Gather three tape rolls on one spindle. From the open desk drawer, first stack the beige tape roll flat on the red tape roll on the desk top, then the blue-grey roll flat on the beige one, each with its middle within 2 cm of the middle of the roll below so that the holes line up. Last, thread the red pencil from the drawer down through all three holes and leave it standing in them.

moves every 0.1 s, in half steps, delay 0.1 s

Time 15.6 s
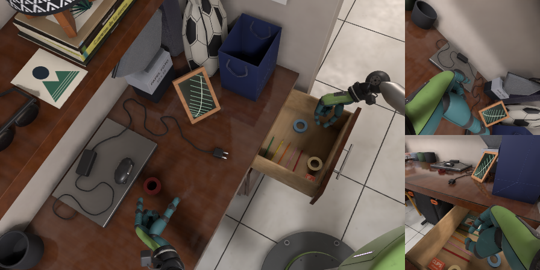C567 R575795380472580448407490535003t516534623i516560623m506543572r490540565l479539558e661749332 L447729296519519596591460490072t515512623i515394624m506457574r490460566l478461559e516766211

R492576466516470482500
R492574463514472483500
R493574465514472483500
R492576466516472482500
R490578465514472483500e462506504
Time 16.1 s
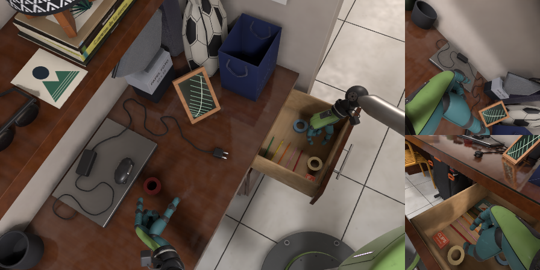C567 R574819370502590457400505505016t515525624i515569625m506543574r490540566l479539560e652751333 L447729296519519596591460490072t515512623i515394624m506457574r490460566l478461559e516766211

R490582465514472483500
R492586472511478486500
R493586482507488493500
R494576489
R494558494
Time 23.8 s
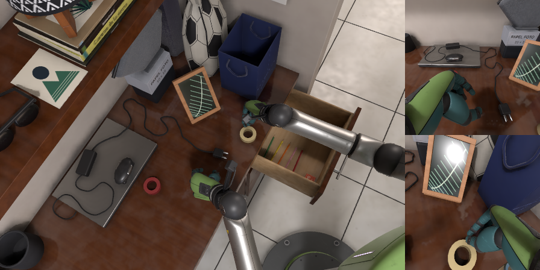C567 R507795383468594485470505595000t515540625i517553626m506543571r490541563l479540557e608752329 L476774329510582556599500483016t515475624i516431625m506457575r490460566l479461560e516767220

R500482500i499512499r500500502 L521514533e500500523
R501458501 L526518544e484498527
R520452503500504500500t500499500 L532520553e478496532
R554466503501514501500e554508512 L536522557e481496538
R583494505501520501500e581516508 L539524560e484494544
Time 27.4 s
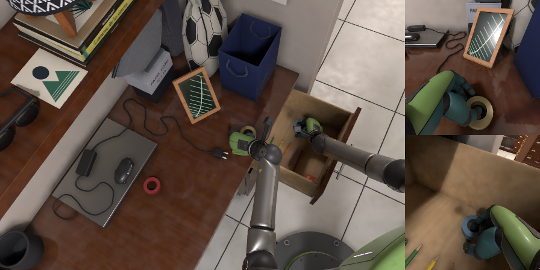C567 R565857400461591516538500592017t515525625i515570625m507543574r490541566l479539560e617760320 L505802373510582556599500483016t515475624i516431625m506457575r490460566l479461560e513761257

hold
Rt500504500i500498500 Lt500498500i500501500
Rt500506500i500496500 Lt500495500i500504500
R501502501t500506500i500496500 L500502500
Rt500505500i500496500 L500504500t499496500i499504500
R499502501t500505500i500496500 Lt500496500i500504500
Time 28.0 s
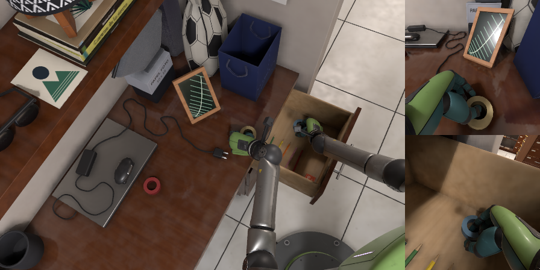C567 R565858401461591516538500592009t515531625i515566625m507543574r490541566l479539560e616759320 L505802373510582556599500483010t515471624i516435625m506457574r490460566l479461560e513761257

Rt500505500i500496500 L500502500t500496500i500504500
Rt500505500i500496500 Lt500496500i500504500
Rt500505500i500495500 Lt499496500i500504500
Rt500505500i500495500 Lt499496500i500505500
R500498500t500502499i500498499 Lt499495500i500505500
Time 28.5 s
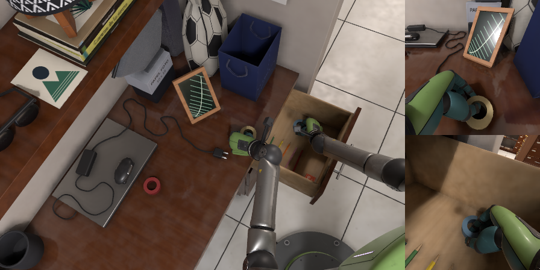C567 R565858401461591516538500592000t515537625i515561626m507543574r490541566l479539560e616759321 L505802373510582556599500483002t516466625i516440626m506457574r490460566l479461560e514761257

R500494500t501507497i501494497m500500499r500500499l500500499 L500496500t499498499i500501499
R500476500t501510496i502491496m500500497r500500497l500500497 L499474499t500494498i501505498m500500498r500500499l500500499
R500450500t501509497l501500497e558518479 L494450497t501492497i501507497m500500497r500500497l500500497
R500424500i501491498m500500497r500500497e571518478 L479436484500496500500t501495499i501504499m500500497
R499408499m500500497r500500497l501501497e570512480 L458438468500494500500t501496499m500500497r500500497l501500497e455492480
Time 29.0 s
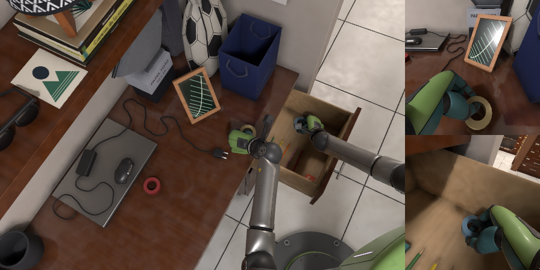C567 R565850401461591516538500592000t515538624i516560625m507543571r490541563l479539557e623762318 L504795372510582556599500484000t515464624i516442625m506457572r490460564l479461558e513761256

R497398491m500500497e564508482 L435458451500490500500m500500497r500500497l500499498e438490463
R496394487m500500497r500500497l500500498e555504485 L419476440500488500500m500500497e451498450
R493392479m500500497l500500498e547504485 L412486435500486500500r500499498l500499499e464500443
R492396472m500500497r499501497l500500498e536502485 L409488435500486500500e464498446
R485400464e523502486 L406490441500486500500e461492449
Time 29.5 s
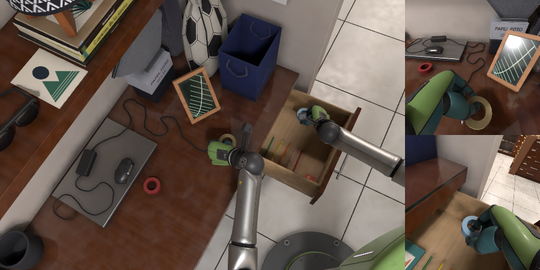C567 R564822396461591516538500592000t515538624i516560626m507544566r491541559l479540553e639764313 L484786358503582557600500494000t515464624i516442625m506456568r490459561l479460555e501760246

R476404464m500501497l500501499e507502490 L404492445500486500500e462488456
R455410463e482504496 L400492452500486500500e464486463
R438422463r500501499l500501499 L399494456500486500500e465484470
R421438465e446498516 L396496462500486500500e465482478
R406452466e443486542 L393498468500486500500e466480485
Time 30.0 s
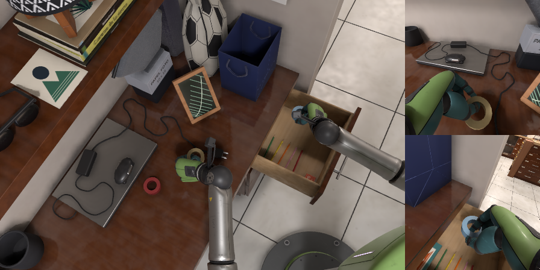C567 R554798386461591516538501592000t515538624i516560626m507545563r490542557l478541552e638765310 L456784344496582557600500507000t515464624i516442625m506456568r490459560l479460555e491757234

R400468469e441476560 L391498472500486500500e468480493
R397478472e430474549 L391498472500486500500t502496499e470478498
R397480472e415480522 L391498472500486500500e470478501
R396482471e407482502 L391500472500486500500e472478505
R401490471e411482492 L398502473499488501500e473478507
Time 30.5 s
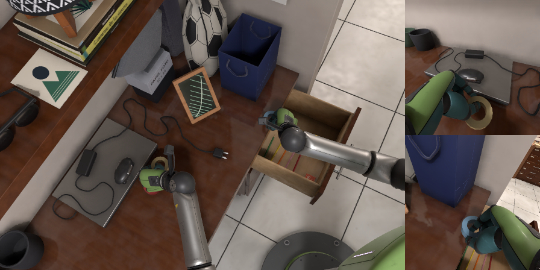C567 R526790378461591516538501592000t515538624i516560626m507545563r490542557l478541551e619760321 L427784336489582556598499520000t516465625i516442625m506456568r490459560l479460555e482751232

R408500469e418476499 L406510472499490501500t501495499i500504499e476480507
R428508472e442474509 L425514475t501494498i500505498m500500499e483484503
R452512480e464478515 L451518481500496500500t501493498i500506498m500499498r499499499l500500499e490490501
R479510490e484488510 L476510490t502492498i501507498m500500497r499499498l500499498
R494504497 L493504496t501495499i500504499m500500498
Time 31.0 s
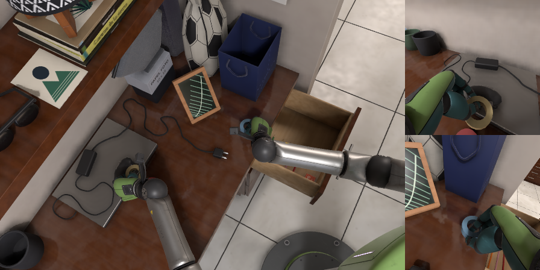C567 R507791371461591516538500592000t515538624i516560626m507545563r490542557l478541551e601754322 L407787330485582555596500527000t516464624i516442625m506456567r490458560l478459554e476746234

Lt501497499i500503499m500501500l501500500
Lm500500501r500500501
R500500500501500499500 L504502499m500500502l500501501
R500508500509500494500e498494510 L523506489t501496499l500501501
R500518500513500493500e496488518 L541510479
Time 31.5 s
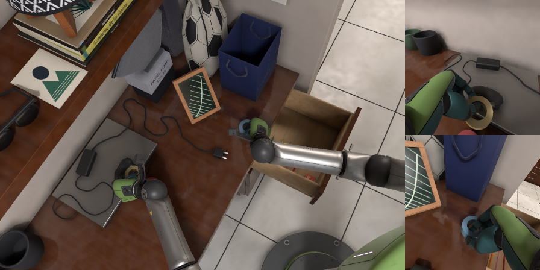C567 R507792371462591517538499592000t515538624i516560626m507545563r490542557l478541551e600753322 L407787330485582555596500527001t516465624i516442625m506456567r490458560l478459554e476746233

R501532501511500494500e496488518 L555518474503500500500
R501540501507500496500e496490516 L557526472
R501534501e496490513 L538534482
R500520500e497494508 L516540493r500500501
Re499498504 L504534499
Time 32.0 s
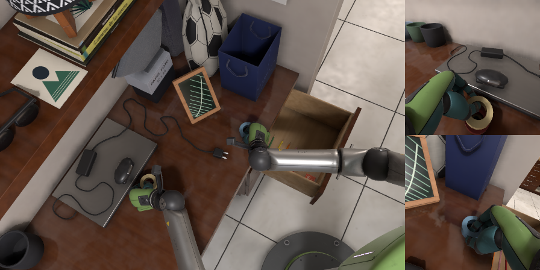C567 R507800371465591523538491592000t515539624i516560626m507545563r490542557l478541551e599750326 L419794324485581556596500527001t516464624i516441625m506456568r490458560l478460554e481751224

R501506499 L500522500
Rt500506498r500501499 L499510501
hold
hold
Rt500503499i501495498 Lt500498499i500502499
R500504500t500501500i500500501 L500500500t499500500i500499500
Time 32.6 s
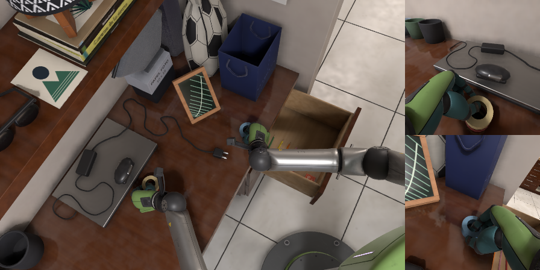C567 R507800371465591523538491592000t516539624i515560626m507545563r490543556l478541551e599750327 L419798324485581556596500527001t517464624i516441625m506456568r490458560l478460554e483752224

R500502500t500499500i500501500 L500498500t500501500
R500496500t500498500i500501499 L500494500t500502500i500498500
R500476500t500497500i500501499 L500472500t500503500i500498500
R504452501t500497500i500502500 L503450503t500503500i499497500
R521440504t500491500i500506500m500500503r500500503l500500502 L520440512t499507500i499494500m500500502r500500502l500500502
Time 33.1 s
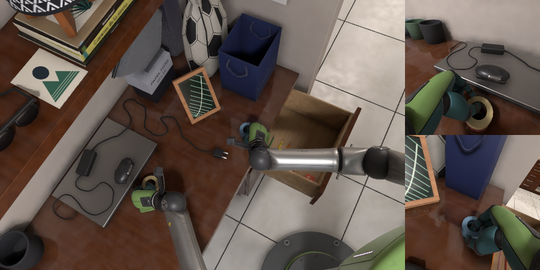C567 R507798371465591523538491592002t516537624i515563625m507545563r490543556l478541551e599750327 L419796324485582556596500527004t516467624i516439625m506456568r490458561l478460554e482752224

R540444506t500491500i500504500m500499504r500499504l500499503 L535444522m500501503l500501503
R544456508m500499508r500498507l501497504e544500525 L539456523m500501504r500500502l501501504
R538472507m499499507l501499505 L532472519r500500502
R521486504r500501503l500500503 L520486512m500500502r500500502
R507496501m500500502r500500502l500500503 Lm500499502l500500501
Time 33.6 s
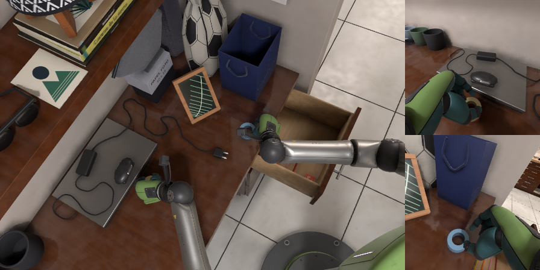C567 R516785372465591523538491592013t515528624i515567626m507543571r490541563l479539556e609750333 L427783328485582556596500527013t516473624i515433625m507457572r490458563l479461558e483752226

Rm500500502r500500502l500500502 Lr500501501
R500500500m500501502r500499502 Lr500501501
hold
Rt499495501i499505501 L500500500r500501501
Rt499484503i498518502
Rt499472501i499528500
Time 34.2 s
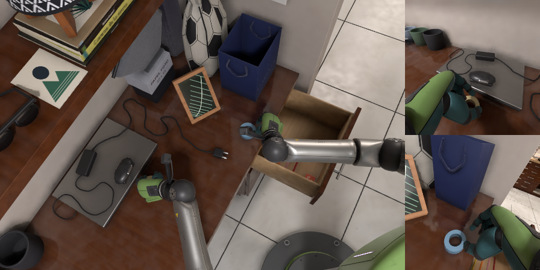C567 R517785373465591523538491592014t515527624i516568626m506544574r490541566l478539559e610750333 L428782329485582556596500527014t515474624i515433625m507456574r490459565l478461559e483752226

Rt501468498i501528498
Rt501477496i501520496
hold
hold
Rt500498500
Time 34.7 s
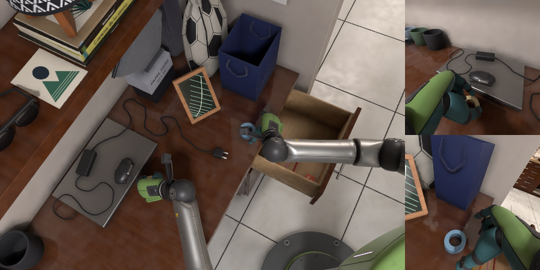C567 R517785373465591523538491592069t515490624i515604624m506544574r490541566l478539559e610750333 L428782329485582556596500527014t515474624i515433625m507456574r490460566l478461559e483752226

hold
hold
R517518500496496496500t500508502i500497501 L521502507500504500500t499502500i500498500e500500497
R537540500494492491500t500514502i500492502 L545502515500508500500e504504499
R554560501492486489500t500515500i500489502 L568502523500512500500t500501500e516510502
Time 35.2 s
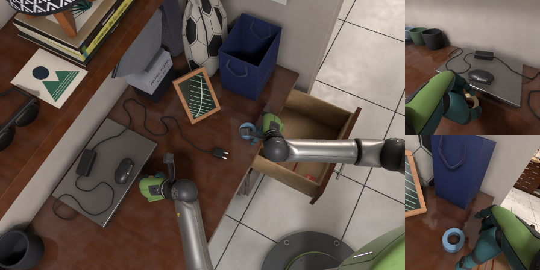C567 R519787373467592521536492593067t515492624i515604624m506544574r490541566l478539559e611750333 L431782330486582556597499525015t515474624i515432625m507456574r490460566l478461559e483752226

R562570498489484486500t500511496i500488500 L580504528500514500500e523516506
R566572499487484484500t500509490i500489494 L585504529499514501500e523516509
R569576499485482484500t500511484i500490489 L590506532500514500500e524516513
R568574501486482486500t500509487i501489484 L586506533500514500500e524516516
R569576499487484484500t500509492i501490488 L586506536500516500500e527514522
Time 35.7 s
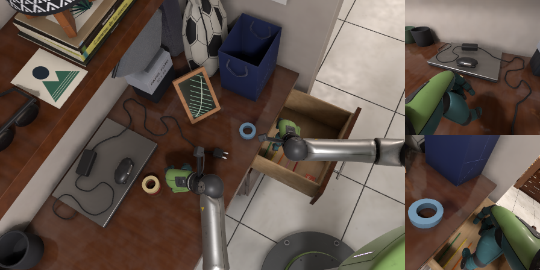C567 R537807372478597506520499598035t516513612i515583617m506544574r490541566l478539559e626753334 L454783338493582557599500512016t515475624i515431625m507456574r490460566l478461559e488756228

R568576498487484484500t500504497i501495494 L582506543500516500500e525514529
R568578498486484483500t500504499i500497499 L581510549500516500500e526512536
R568574501487484484500t500500499i500499499 L576512555500516500500e526510541
R565574498486482486500t500502499i500496499m500500498r500500499l501500499 L571512559499516499500e526508547
R559580498487484487500t501500500i500499500m500499500r500500501l500500501 L569514564499514499500e526504553
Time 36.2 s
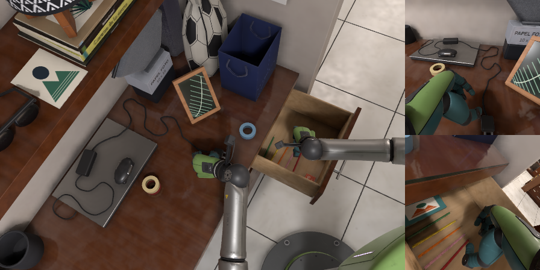C567 R556828371493599492505508600025t516520606i516574607m506544574r490541566l478539559e638753334 L476786350501582557600500497016t515475624i515431625m507456574r490460566l478461559e495759236

R548584501492488489500t500501500i500498500m500500499r500500499l501500500 L566516567500514500500e525500554
R527584499i500500501m500500501r500500501l500500501 L557514564500514500500
R510578499499498499500i500498500 L550512560500514500500
R501564499i500501500 L538510547500510500500
R500546500t501500500i500501500 L527508533500506500500
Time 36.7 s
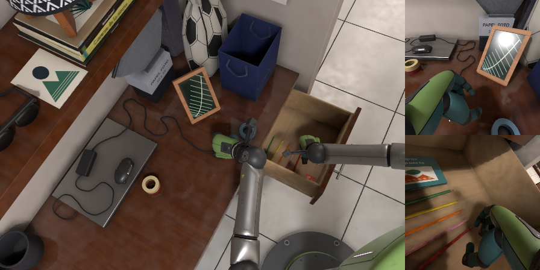C567 R564848370500599486498514599022t516521606i517572608m506544574r490541566l479539560e637755331 L491789366508582556599500486016t515475624i515431625m507456574r490460566l478461559e503759251

R500524500i500501500 L514504517
hold
hold
hold
R500512500 L518508510
R500524500 L535514522
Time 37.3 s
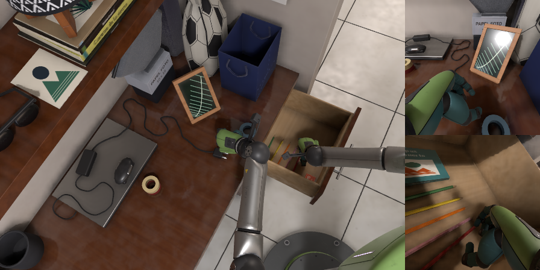C567 R564855370500599486498514599022t517521606i517573608m506544574r490541566l479539560e633756329 L495790371510582556599500483016t515475624i515431625m507456574r490460566l478461559e505759255

R500526500 L545522529e525498526
R499520501 L544530525
R501516501 L528534514
R500514500 L511536506
R500514500 L501530501
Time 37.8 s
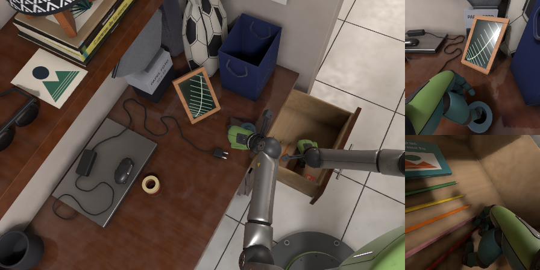C567 R564860370500599486498514599022t517521606i517573608m506544574r490541566l479539560e628757327 L504796376510582556599500483016t515475624i515431625m507456574r490460566l478461559e512759260

R500512500 L500520500
hold
hold
L500500500
hold
R500504497499496499500t500503500i500498501 Lt500497500i500502500
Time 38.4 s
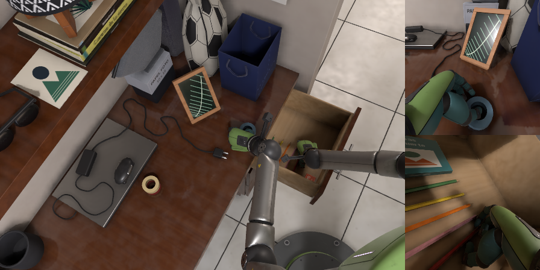C567 R564863371500599486499514599022t517521606i517572607m506544574r490541566l479539560e627758326 L505802377510582556599500483016t515475624i515431625m507456574r490460566l478461559e513759260

R499502499499484499500t500505500i500496501e506494511 L501502501t500495500i500504500
R499500499499470501500e517490517 Lt500495500i500504500
R500502500499462501500t500503500i500496501 L500502500t500495500i500505500
R501502501499460499500i500495500 L500502500t500496500i500505500
R499502499499460499500t500502500 L500504500t500496500i501505500
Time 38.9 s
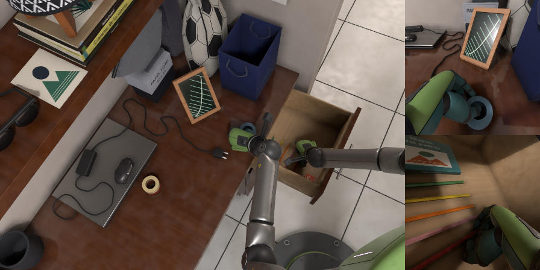C567 R564863371503599487480513597015t517526606i517568607m506544574r490541566l479539560e629756329 L505802377510582556599500483009t515469624i515436625m507456574r490460566l478461559e513759261

R499502499500462500500t501502500i501496500 Lt500496500i501505500
R500502500499462501500t501503500i501496501 Lt500496500i501505500
R500504503499462501500t500503500i500496501 Lt499495500i500505500
R500504503500462500500t500504500i500496501 Lt499497499i500503499
R499504499499460499500t500504500i500496501 L499498499t500495498i501505498m500500498r500499498l501499498
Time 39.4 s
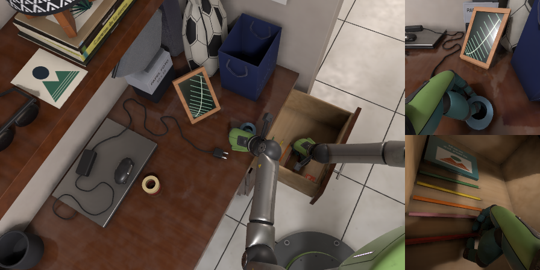C567 R564863371507599488450514585008t518529606i518561607m506544574r490541566l479539560e632753333 L505802377510582556599500483002t516465625i516441626m507456574r490460566l478461559e513759261

R500506497499462499500i500496501e487478530 L499476499i501505498m500500497r500500497
R501506501500464500500t500503500i500496501 L496452499t500493498i501506498m500500497r500500497l501500497
R503506500500478500500t500503500i500496501 L483436489500498500500m500500497r500500497l500500498
R503504497499492499500t500504500i500496501 L465440473500496500500m500500497l500500498e468498478
Rt500500499i500499500r500500499l500500499 L444458454500492500500t501494499r500499498l500499499e461500463
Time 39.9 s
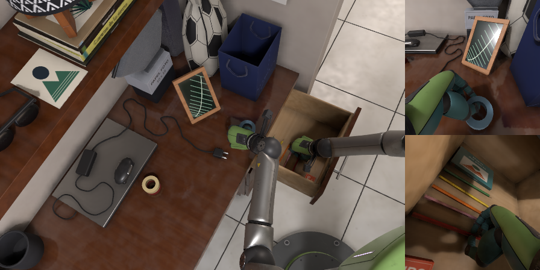C567 R564863371510599492423513563000t518535607i519554607m506544574r490541566l479539560e630749340 L503793375509582556599500484001t515465624i516442625m507456570r490460562l479461556e511759259

Rt500501499i500499499m500500497r500500497l500500497 L427476443500488500500e460504450
Rt500502498i500497498 L419486437501488499500e460502444
R503502497t500503499m500500497r500500497l501500497 L419490437501488499500e462500444
R501492499m500500497r500500497 L414488438500488500500e462496447
R501476499i500498499m500500497l500501498 L413488442500488500500e462492453
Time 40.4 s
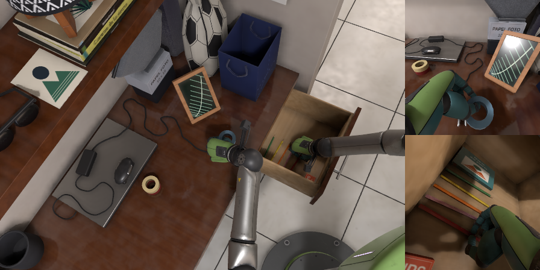C567 R564863371511599492423514562000t518535606i519553607m506544571r490540563l479539557e630748340 L484786360504582557600500493001t515465625i516443625m507456568r490459561l479460555e500759246

R500456500m500500497r500501498 L410490448500486500500e464490460
R500440500 L409492452499486501500e465488464
R499422501 L404490457499488501500e465484470
R499408501 L401492462500488500500e466482474
R500400500 L401492468500486500500e469482483
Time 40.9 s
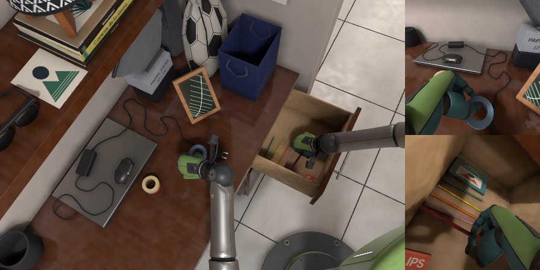C567 R564852371511599492423514562000t518535606i519553608m506544567r490541560l478540555e640742346 L461784348498582557600500504001t515465625i516443625m507456568r490459561l479460555e490756235

R499396499 L400492469500486500500e469480488
R493394501497498500500 L401492471500488500500e469480491
R484394504497496500500 L398494471500488500500e470478495
R467396507497494500500 L397494472500486500500e472478500
R450402509500492500500 L398494471500486500500e473478504
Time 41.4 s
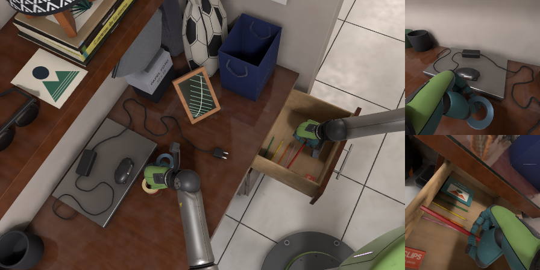C567 R563821371511599492422514561000t518536606i519553608m506544567r490541560l478540555e652729355 L431782338491582556599499517001t515465625i516443625m507456568r490459561l479460555e482751232

R432414513500492500500 L407500471499490501500e475478503
R418426516499492499500 L414506472499492501500i500505499
R408440517499492499500 L434514475
R402448520500492500500 L454516481501498501500
R401452519500492500500 L477512488
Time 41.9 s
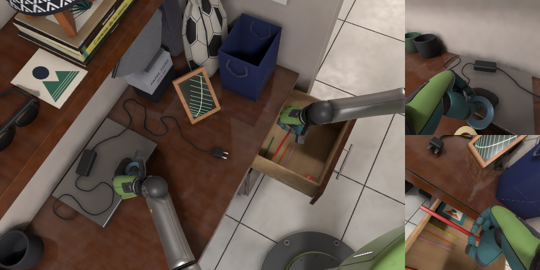C567 R544799375512599493418514555000t518536606i519553608m506544567r490541560l478540555e640720361 L407783331486582555597500525001t515465625i516442626m507456568r490459561l479460555e475745233

R404456519500492500500
R405474523499492501500
R415498525
R438516522501498501500e428502484
R462526518
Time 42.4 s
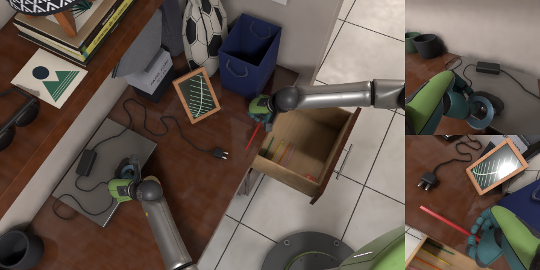C567 R519791381513599492414515549000t518536606i519553608m506544567r490541560l478540555e615718361 L404784329485582555597500526000t515465625i516442626m507456568r490459561l479460555e475745233

R483520511
hold
hold
Ri501497498
R500504500 L504500499
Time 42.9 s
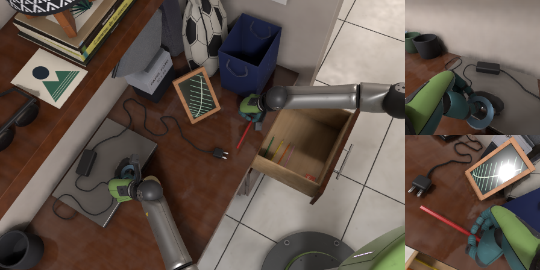C567 R513795383512599493414514549000t518536606i519553608m506544567r490541560l478540555e608719359 L404784329485582555597500526000t515465625i516442626m507456568r490459561l479460555e475745233

R500518500 L521504490500500497500
R500534500 L541508482500500494500
R500538500 L557510478500500492500
R500536500 L562514475502500490500e515512458
R501526501 L548526481
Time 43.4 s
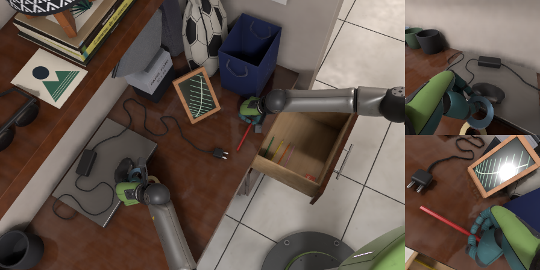C567 R513801383512599493414514549000t518536606i519553607m506544567r490541560l478540555e607722357 L412785326488582555597497526000t515465625i516442626m507456568r490459561l479460555e478748228

R500516500 L527536490500500497500
R500510500 L513532499
L501520499
L499510499
L500504500
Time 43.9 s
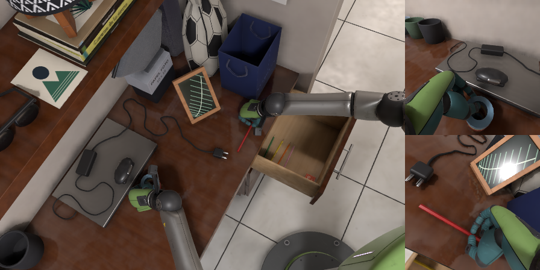C567 R513805383512599493414514549000t518536606i519553607m506544567r490541560l478540555e606724355 L419792323490582556596494526000t515465625i516442626m507456568r490459561l479460555e481750224

hold
hold
R500498500t500501500i500498499 L500498500t500497499i500503499
R500496500t501500500i500500501 Lt501500500i500501500
R500496500t500499500i500501500 L500496500t500501500i500499500
R500494500t500498500i500502500 L500492500t500501500i500498500
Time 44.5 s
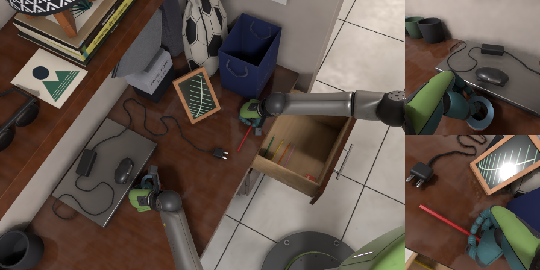C567 R513805383512599493414514549000t518536606i519553608m506544567r490541560l478540555e606723355 L420793323490582556596494526002t515465625i516442626m507456568r490459561l479460555e481750224

R500474500t500497500i500503499 L500472500t500502500i500497500
R504452499t500495500i499507500m500500501r500500501l500500501 L504452501t500503500i499497500
R521440496t499491501i498512500m500500504r500499503l500500502e539468529 L520442512t500507500i499493500m500500502r500500502l500500502e487490501
R540442495t499493501m500500505r500498503 L534442520t500506499l500501503
R545456492t500497500m500500505r500499503l500500502 L539454523m500500502r500500502
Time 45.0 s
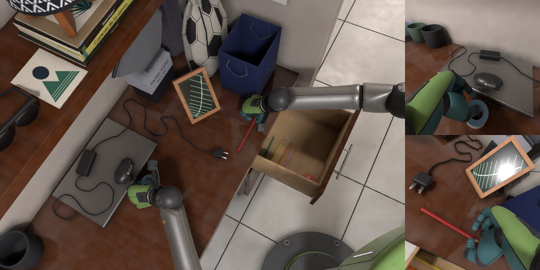C567 R516794383512599494414513549011t517527607i518564607m506544570r490541562l478540556e611719359 L422782325490582556596494526010t515471625i515436626m507456569r490459562l479460556e479749223

R538470491 L535470522m499500502r500500502l500501502
R523486495r500500502l500500501 L520486512i500499499m499500502r500500502
Rl501499502 L507496504m500500502r500500502
R500500500 Lm500500502l501500501
Lr500501501
hold
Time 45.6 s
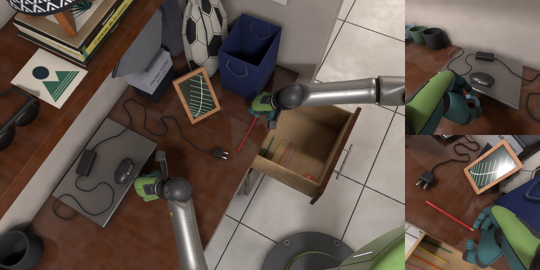C567 R523789381512599493414514549014t518526606i517567607m506544574r490540566l479539559e621716363 L428776328490582556596494526014t515474624i515433625m506456573r490459565l479461559e480750226

Lt500504501i500494501m500500501
Lt499515502i499482502
Lt500528501i500472501
Lt500530498i500473498
Lt501523497i501480497
hold
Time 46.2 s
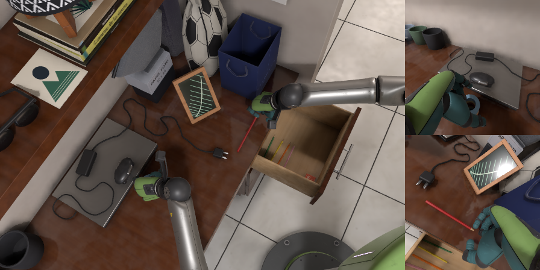C567 R523789382512599493414514549014t518526606i517567607m506544574r491540566l479539559e621716363 L428777328491582556596494526048t515495626i515409627m506456574r490460566l479461560e480750226

Lt500505499
hold
R503500500 L504500501500502500500t500498501i500503501
R523500500504506504500 L524504510496508501500t500492501i500508501
R547500499511512509500 L551508520489514503500t500488501i500512501
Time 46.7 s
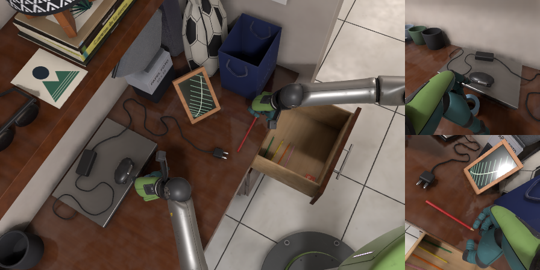C567 R524789382512599494414513550014t518526606i517567607m506544574r491540566l479539559e621716363 L429777329491583556597494525069t515511623i515398625m506456574r490460566l479461560e480750226

R571498498515518513500 L579508532483522505500t500487501i500510500e507504518
R583496497515522516500 L593510538480528508500i500506497e507504524
R591498495517524517500 L599512541479530510500i500507489e511506531
R593498495518524519500 L601512544479530510500t500499497i501511482e515508538
R592498494518524519500 L600512542480530508500t500495492i501510485e517508543
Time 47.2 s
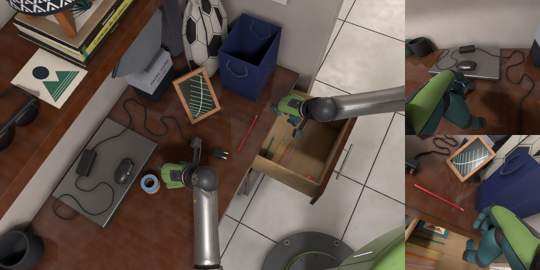C567 R544788381498600507425493566014t518526606i517567607m506544574r491540566l479539559e644719361 L452780337497591542600503502045t515496625i516416619m506456574r490460566l479461560e482751232

R592498497520526517500 L600512545479530507500t500490485i501510493e519506548
R591498495520524517500 L597510548479530507500t500490484i501510499e519504557
R592500497520524517500 L597508553479530510500t501490489i501511500e523500564
R589502497517524517500 L594504559479530510500t501490496i500505500e526496572
R581500497515522516500 L591502565479530507500t501489499i500503500e530492580
